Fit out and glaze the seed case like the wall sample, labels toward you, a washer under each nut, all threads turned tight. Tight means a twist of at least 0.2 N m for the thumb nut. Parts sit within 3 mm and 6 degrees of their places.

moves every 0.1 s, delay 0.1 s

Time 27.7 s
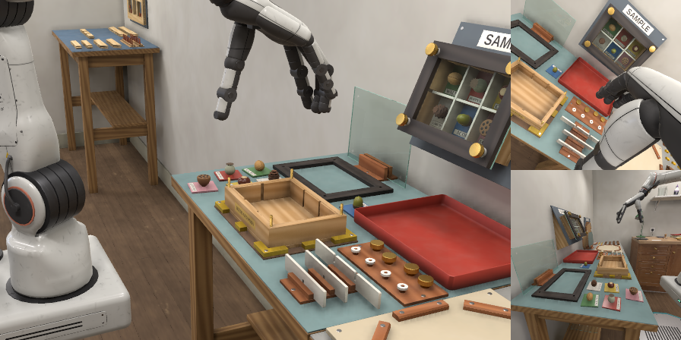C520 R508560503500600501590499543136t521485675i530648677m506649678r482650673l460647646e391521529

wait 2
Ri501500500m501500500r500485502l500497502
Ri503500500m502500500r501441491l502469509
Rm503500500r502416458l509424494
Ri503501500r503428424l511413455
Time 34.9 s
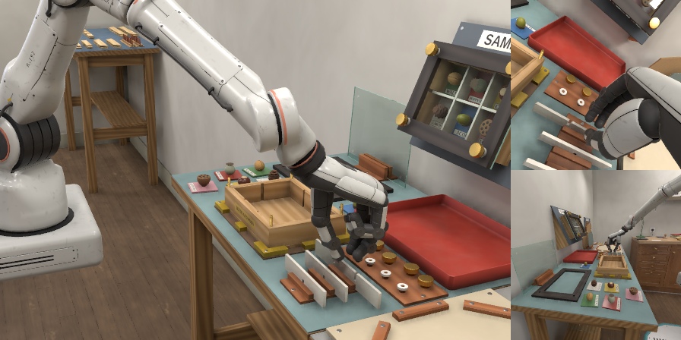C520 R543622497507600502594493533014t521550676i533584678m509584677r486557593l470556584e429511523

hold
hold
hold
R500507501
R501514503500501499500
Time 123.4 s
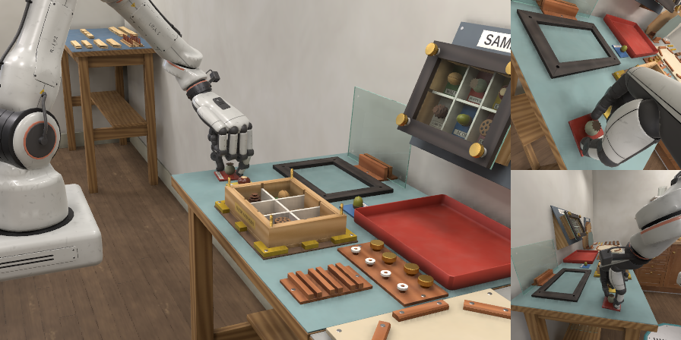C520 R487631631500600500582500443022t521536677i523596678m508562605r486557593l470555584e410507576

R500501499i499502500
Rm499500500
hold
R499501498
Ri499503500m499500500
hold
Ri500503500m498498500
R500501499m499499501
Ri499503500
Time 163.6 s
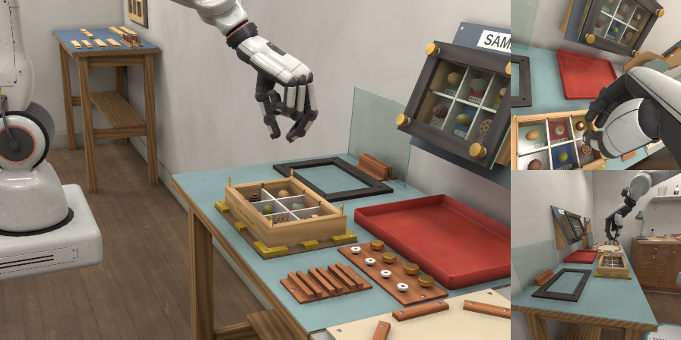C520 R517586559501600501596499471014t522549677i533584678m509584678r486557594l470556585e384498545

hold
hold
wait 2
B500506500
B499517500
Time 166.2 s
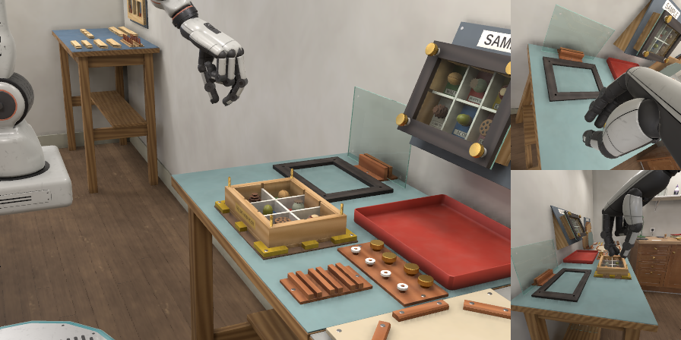C520 R482586633501600500595499469014t522549677i533584678m509584678r486557594l470556585e350498620

hold
R503498498500500499500
R511494496499500497500
R521490494498500494500
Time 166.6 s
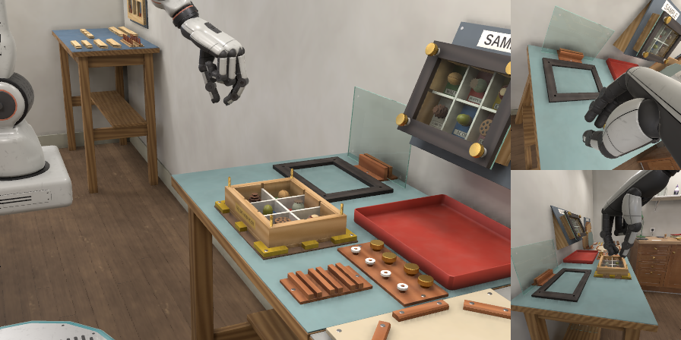C520 R483585633502600500595498469014t522549677i533584678m509584678r486557594l470556585e350498620

R531486492497501491500
R539480490497500488500
R546475489497499485500
R551471489497498483500
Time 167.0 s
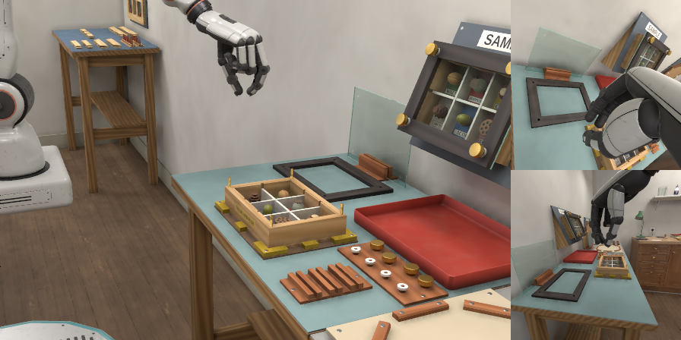C520 R499578629517599496594483469014t522549677i533584678m509584678r486557594l470556585e355498621

R555468492496497482500
R558465495497495481500
R557466499498493481500
R556467502498490482500
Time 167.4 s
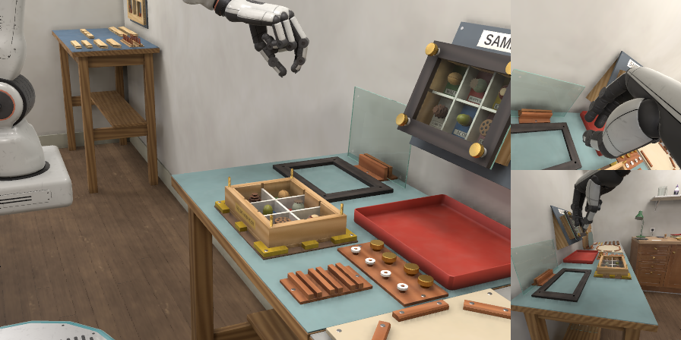C520 R525564626541591493588459476014t522549677i533584678m509584678r486557594l470556585e366499622

R552470506498488484500
R547475509499487486500
R542481511499485489500
R536488512499484492500
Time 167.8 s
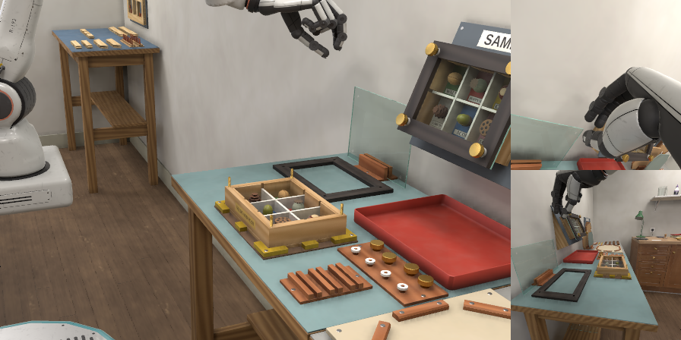C520 R548553630559581500581441494014t522549677i533584678m509584678r486557594l470556585e380502622

R530495511499484496500
R524502508499484500500
R518512506498485503500
R512519503498487505500
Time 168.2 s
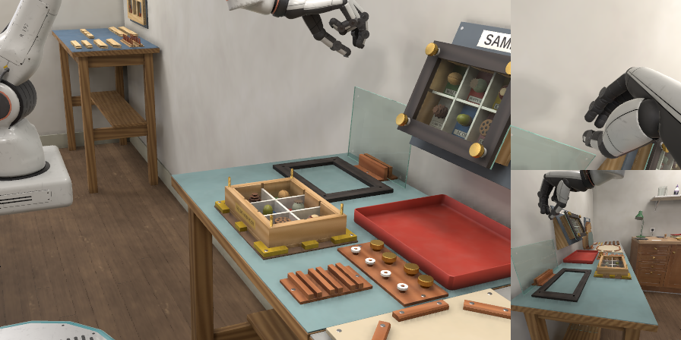C520 R560554635559580512579440514014t522549677i533584678m509584678r486557594l470556585e394508620

R507522500498489506500
R503524496498492507500
R500524494498494508500
R499520493499495507500
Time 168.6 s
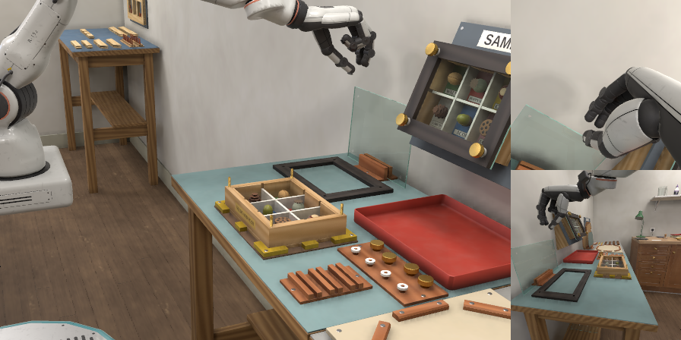C520 R563566634548586516581449529014t522549677i533584678m509584678r486557594l470556585e404514617

R498516494499496505500
R498512495498498504500
R498506497499499503500
hold
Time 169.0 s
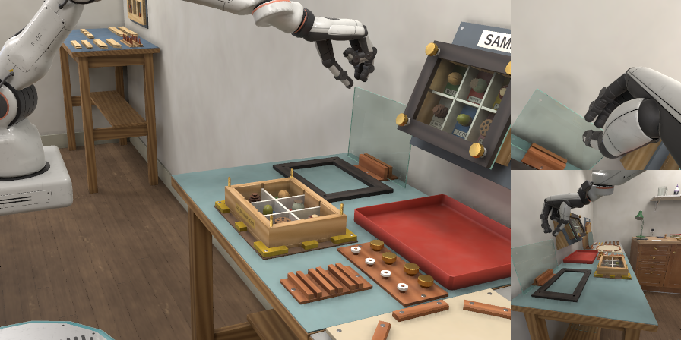C520 R562573632540590517584457534014t522549677i533584678m509584678r486557594l470556585e408518615

hold
hold
R499499500
hold
R506501503
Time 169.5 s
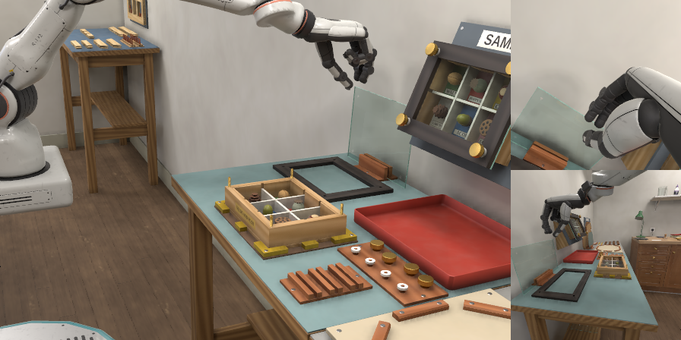C520 R562573632539590517584457534014t522549677i533584678m509584678r486557594l470556585e409518615

R515502507
R523506511
R528506513
R529506514
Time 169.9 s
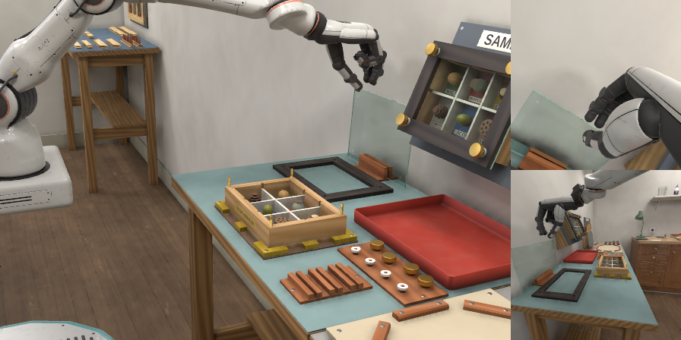C520 R570575635539591517584458534014t522549677i533584678m509584678r486557594l470556585e415523616

R528506514
R521510510500500499500
R513515506
R505516503
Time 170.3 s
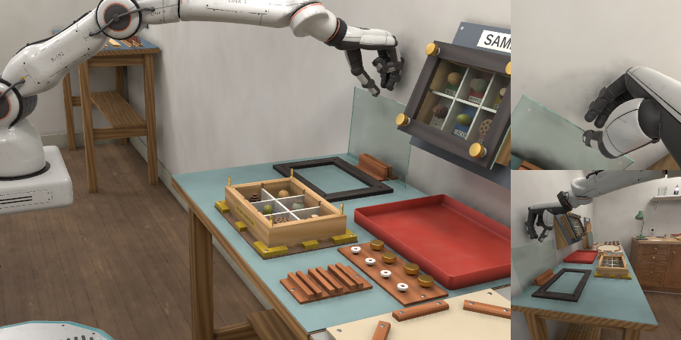C520 R581580640538591517584459535014t522549677i533584678m509584678r486557594l470556585e427537617

R501516502
R500517502m500503501
R499516502m500504501
R499511502m500505501
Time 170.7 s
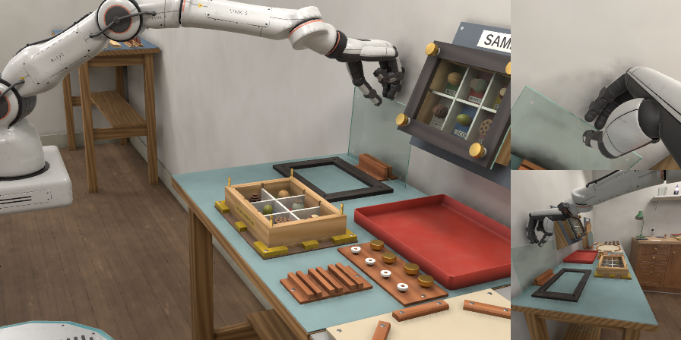C520 R582586640541590517583456534012t522549677i533584678m509581677r486557594l470556585e427538617

hold
Rm500506501
hold
Rm500507502
R498503503499499503500
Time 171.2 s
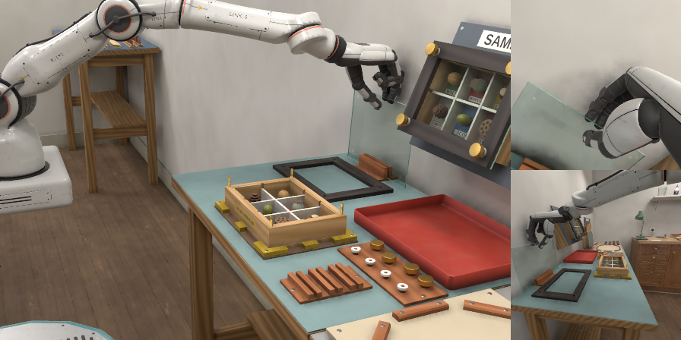C520 R582587640541589517583455533012t522549677i533584678m509581677r486557594l470556585e427538617

R497504504499499504500m501508502
R498504504499499505500
hold
hold
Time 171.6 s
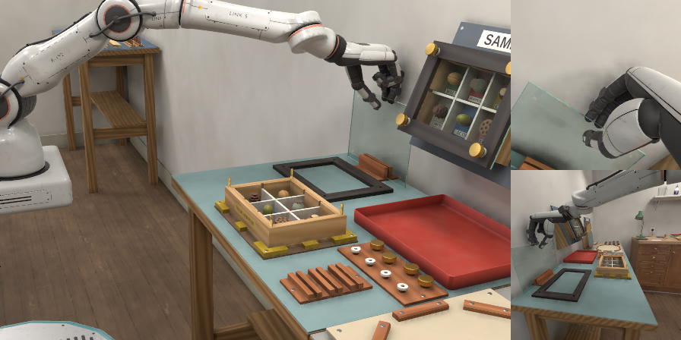C520 R582587640540590517584456533014t522549677i533584678m509584678r486557594l470556585e427538617

Rt500503500i500498500m500501501
Rt500506500i500495500m500496500
Ri500495500m500495500
Rt500506500i500494500m500495500
Rt500500499i500494500m500496501
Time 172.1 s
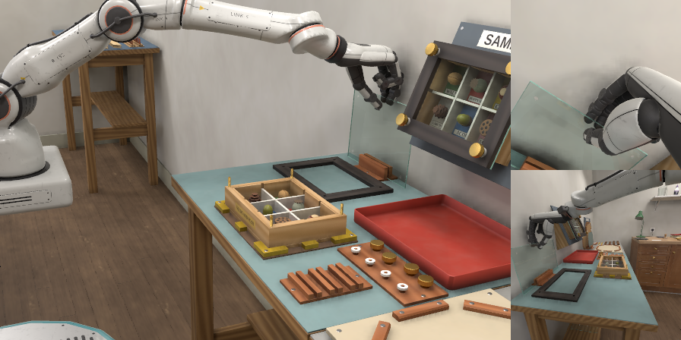C520 R582588641539590517584457534005t522554677i533580678m509579678r486557594l470556585e428539617

Rt500501499i500497500m500499500
Rt501505498m500499498r500500499l500500499
Rt501510498i499498498m500498498r500500496l501500496
Rt501511497i499497498m500497498
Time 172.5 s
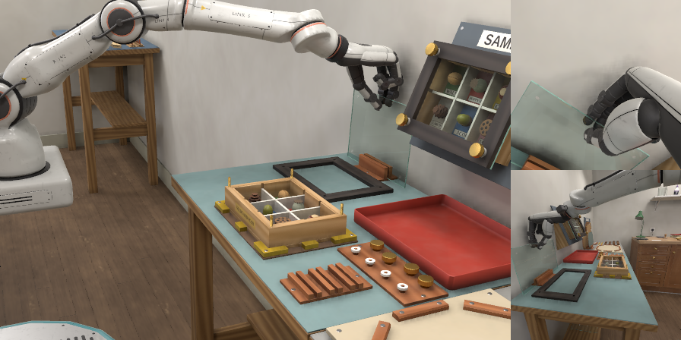C520 R582589641537591517584459535002t521554676i534577679m509577678r486557594l470556584e428539618

Rt501509498i499496498r500500496l501501496
Ri499495498m499495498r500500496l501501496
Rt501507498r500500496
Rr500501496l500501497
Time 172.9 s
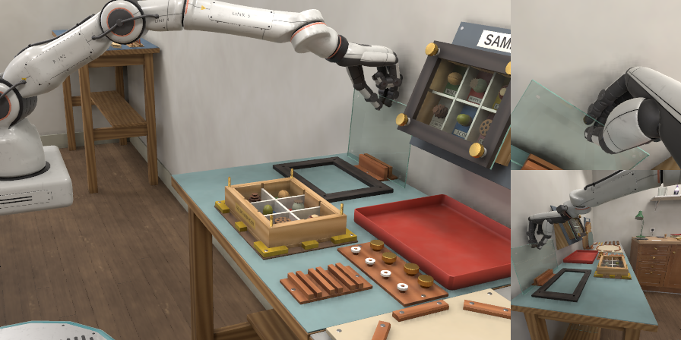C520 R582589641537591517585459535000t521556676i534578678m509578678r486557589l470556579e428539618

Rr500501496l500501497
hold
Rr499501496l500501497
R498498500
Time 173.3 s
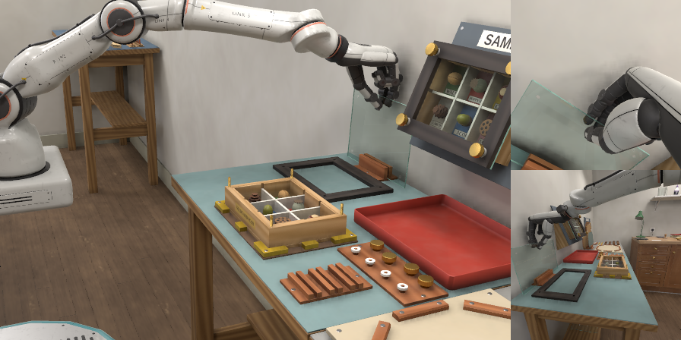C520 R581589641537591516585459535000t521556676i534577678m509578678r486558584l470558576e428540618

hold
Rr500502498l500501498
hold
hold
R499492500r499502499
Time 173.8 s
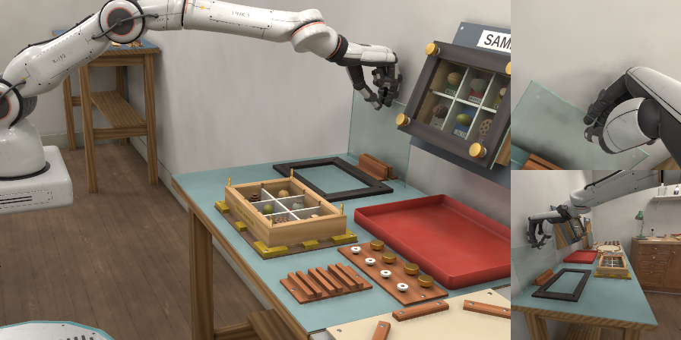C520 R581589641537591516585459535000t521556676i534577678m509578678r486560580l469559572e428539618

R499485500
R499481500
R498480500500500499500
R496483499
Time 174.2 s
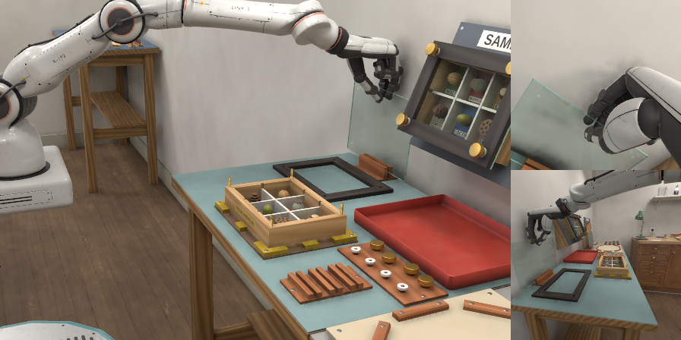C520 R581583641537591516585459535000t521556676i534577678m509578678r485561579l469559572e428539618

R493484498
R483488493
R472492489
R467494487
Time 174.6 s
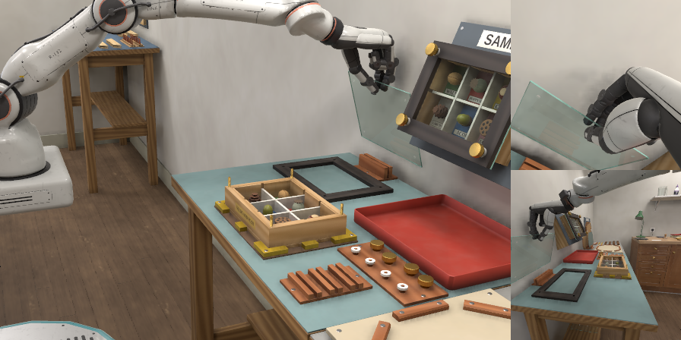C520 R576578639538591516584459535000t521556676i534576678m508576677r485561579l469559572e424534617

R468495487
R474496489
R482497493
R491498498
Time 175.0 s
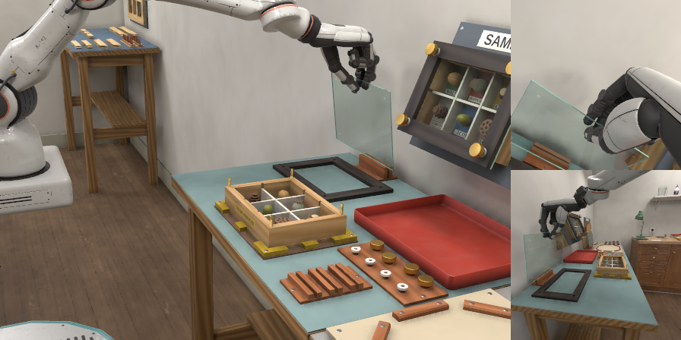C520 R564576634539591517584458534000t521556677i534577678m509577678r485561579l469559572e412521616

hold
hold
R490498494501499498500t502512496i499494498m500495497r500500501l501500501
R481498488503499494500t503524491i497489495m499489494r500499502l501499502
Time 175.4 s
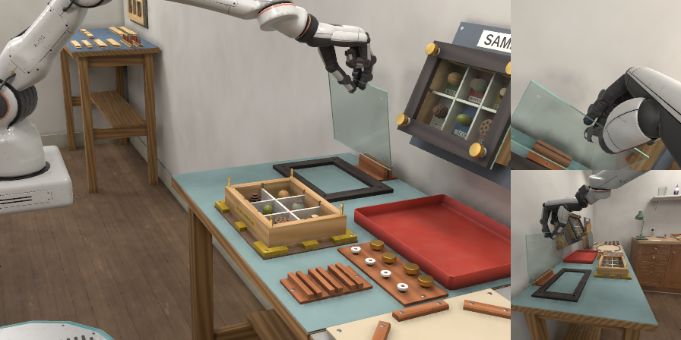C520 R563576633538591517584458535000t521556676i534577678m509577677r485561579l469559572e411520615

R475498483504500492500t505537484i496482493m499483491
R473499481504500491500t505538482i496482492m499482490r500500499
R473501477505500490500i496481492l500501499
R472504469505500489500
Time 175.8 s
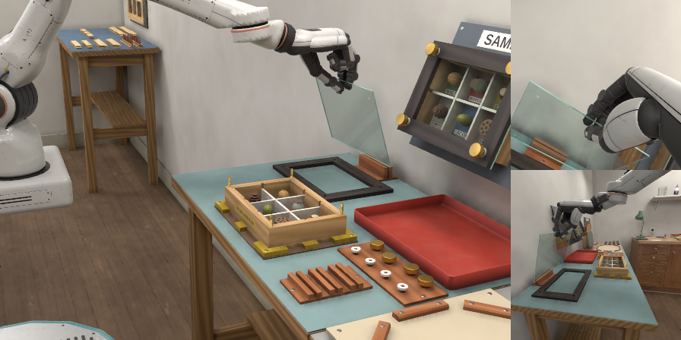C520 R553576626550584522577446532000t522558676i534576678m511576677r486561581l469558574e401512613

R472505462505500489500
R472506458506499488500
R473508458506499488500
R475508458506500489500
